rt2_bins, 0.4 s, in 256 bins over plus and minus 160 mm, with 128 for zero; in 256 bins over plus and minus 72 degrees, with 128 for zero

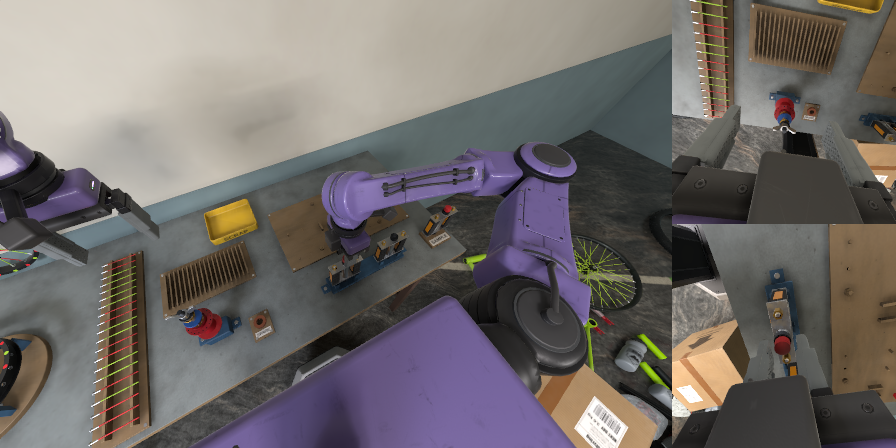R 328 -169 141, -1 0 -100, 100 3 -1, 28. L 443 201 312, 0 0 -100, 0 -100 0, 94. Base. Head -27 55. Camera 115 -33 626, 52 -26 -82, -45 -89 0

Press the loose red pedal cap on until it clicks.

0 128 128 126 128 128 128 179 128 128 128 128 128 128 0 128 128 128 128 128
